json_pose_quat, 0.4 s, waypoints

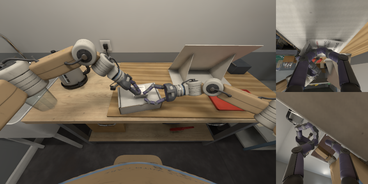R 398 -43 116, -7 98 -19, -83 -16 -53, 18, tips 0 -18 147, 0 16 147. L 446 -6 99, 13 -60 -79, 98 19 1, 0, tips 0 6 145, 0 -3 146. Base. Head 0 48. Camera 99 -1 483, 67 0 -75, 0 -100 0
{"right": {"position": [0.398, -0.043, 0.116], "rotation": [0.549, -0.689, 0.345, 0.323], "gripper": 0.018, "thumb": [0.000, -0.018, 0.147], "index": [0.000, 0.016, 0.147]}, "left": {"position": [0.446, -0.006, 0.099], "rotation": [0.255, 0.602, 0.729, -0.203], "gripper": 0.000, "thumb": [0.000, 0.006, 0.145], "index": [0.000, -0.003, 0.146]}, "base": [0.000, 0.000, 0.000], "head": [0.002, 0.839]}

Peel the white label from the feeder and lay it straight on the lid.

{"right": {"position": [0.386, -0.046, 0.124], "rotation": [0.548, -0.690, 0.345, 0.324], "gripper": 0.015, "thumb": [0.000, -0.015, 0.146]}, "left": {"position": [0.444, -0.005, 0.092], "rotation": [0.248, 0.602, 0.731, -0.202], "thumb": [0.000, -0.019, 0.129], "index": [0.000, 0.033, 0.118]}, "head": [0.003, 0.837]}
